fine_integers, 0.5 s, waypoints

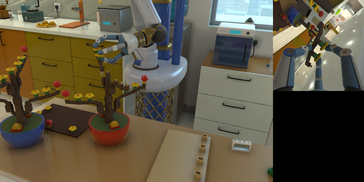R 605 21 322, 74 -65 -20, 28 3 96, 42, tips 0 -29 147, 24 15 146, -25 15 147. Base. Camera 1382 490 585, -84 -35 -42, -39 92 1
60491,2061,32210,15496,9052,4637,4214,0,-2950,14702,2400,1458,14643,-2528,1545,14694,0,0,0

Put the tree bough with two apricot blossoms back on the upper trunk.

60467,2094,31950,15299,9457,4985,2714,0,-844,13898,1346,321,14094,-1119,53,13993,-2,-13,0
